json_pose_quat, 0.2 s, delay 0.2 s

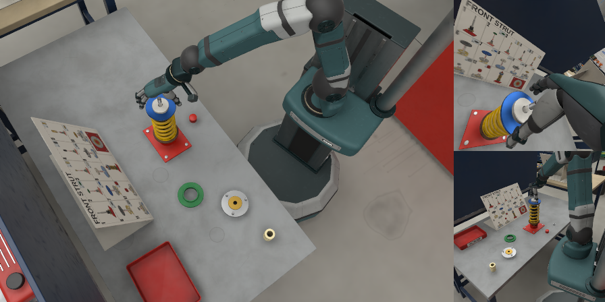R 448 -375 274, 0 0 -100, 70 -72 0, 96, tips 15 -13 123, 21 106 124, 4 107 125. Base. Camera 825 138 1372, -33 -21 -92, -64 77 6
{"arm": {"position": [0.448, -0.375, 0.274], "rotation": [0.001, -0.926, -0.377, 0.001], "gripper": 0.096, "thumb": [0.015, -0.013, 0.123], "index": [0.021, 0.106, 0.124], "middle": [0.004, 0.107, 0.125]}, "base": [0.000, 0.000, 0.000]}

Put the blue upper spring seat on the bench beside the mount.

{"arm": {"position": [0.447, -0.375, 0.253], "rotation": [0.001, -0.926, -0.379, -0.001], "thumb": [0.016, -0.013, 0.123], "middle": [0.004, 0.106, 0.125]}}
